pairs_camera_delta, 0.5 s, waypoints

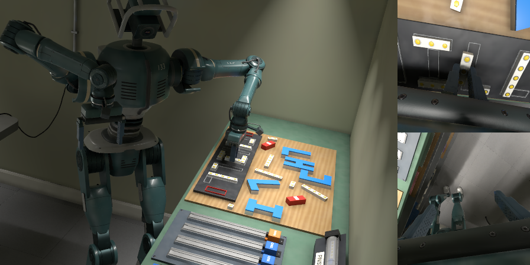R -295 29 1500, -12 90 42, -86 11 -49, 110. L 139 100 2006, -12 90 42, -35 36 -86, 17. Base. Camera 977, 12 -90 -42

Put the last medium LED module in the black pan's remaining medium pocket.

R: position x=-1 y=+1 z=-1 rotation rx=+0.0 ry=+0.1 rz=-0.1 | L: position x=-1 y=+0 z=-1 rotation rx=+0.1 ry=+0.1 rz=+0.0 grip=-6 | base forward=-26 left=+16 turn_left=+4.7
